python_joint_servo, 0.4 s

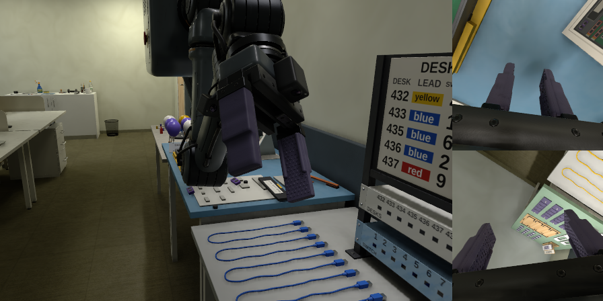R joints -6 6 93 134 4 -98 -43, -13 -706 389, -10 -67 -74, 75 43 -49, 94. L joints 14 11 40 73 -29 -92 -78, 434 537 76, 0 0 -100, 91 42 0, 36. Torso joints 625. Base. Camera -141 -980 490, 27 93 -25, 96 -27 1
right.servo_j([-0.104, 0.105, 1.631, 2.340, 0.070, -1.715, -0.758])
right.gripper.move(0.094)
left.servo_j([0.253, 0.195, 0.705, 1.283, -0.500, -1.606, -1.359])
left.gripper.move(0.036)
torso.move(0.625)
base.move(0.000, 0.000, 0.000)

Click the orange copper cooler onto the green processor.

right.servo_j([-0.102, 0.105, 1.632, 2.339, 0.070, -1.715, -0.760])
left.servo_j([0.268, 0.116, 0.429, 1.318, -0.179, -1.611, -0.892])
